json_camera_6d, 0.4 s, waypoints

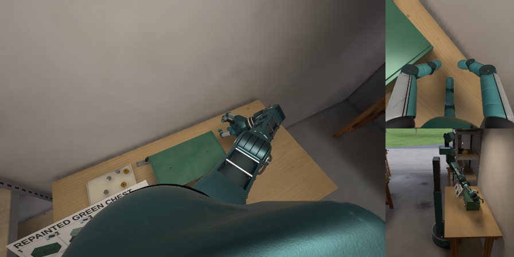R 152 -8 847, -44 -1 90, 69 -64 33, 40, tips 0 -28 153, 24 14 152, -25 14 152. Base. Head -26 57. Camera 876, 0 -54 -84
{"arm": {"position": [0.152, -0.008, 0.847], "rotation": [-0.575, -0.766, -0.288, 0.693, -0.643, 0.327], "gripper": 0.040, "thumb": [0.000, -0.028, 0.153], "index": [0.024, 0.014, 0.152], "middle": [-0.025, 0.014, 0.152]}, "base": [0.000, 0.000, 0.000], "head": [-0.447, 1.001]}

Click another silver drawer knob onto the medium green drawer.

{"arm": {"position": [0.011, -0.027, 0.873], "rotation": [-0.623, -0.782, 0.004, 0.703, -0.557, 0.442], "gripper": 0.040, "thumb": [0.000, -0.028, 0.153], "index": [0.025, 0.014, 0.153], "middle": [-0.025, 0.014, 0.152]}, "base": [0.000, 0.000, 0.000], "head": [-0.447, 1.001]}
